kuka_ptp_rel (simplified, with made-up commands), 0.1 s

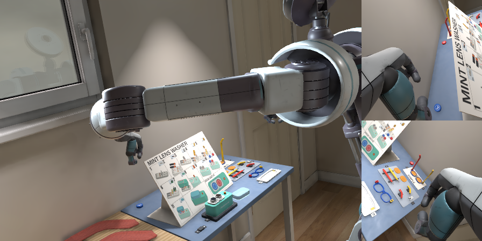R joints 8 44 26 120 66 -87 -19, 506 -473 225, 0 0 -100, 88 48 0, 2, tips 24 42 133, 27 75 135, 9 54 93. L joints 109 53 -109 85 119 -41 -41, 779 262 241, 1 -3 -100, -53 85 -3, 21, tips 24 -29 134, 25 -87 135, 9 -54 93. Torso joints 533. Base. Camera -361 1078 740, 69 -68 -24, -72 -68 -14

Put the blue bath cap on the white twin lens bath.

R: PTP_REL {A1 0.15, A2 0.07, A3 0.04, A4 0.03, A5 0.08, A6 -0.03, A7 0.06}
R: GRIP(2.6)
L: PTP_REL {A1 -2.82, A2 -1.37, A3 1.50, A4 -3.39, A5 1.44, A6 -0.52, A7 -5.78}
L: GRIP(21.4)
SET_torso({t1 -0.8})
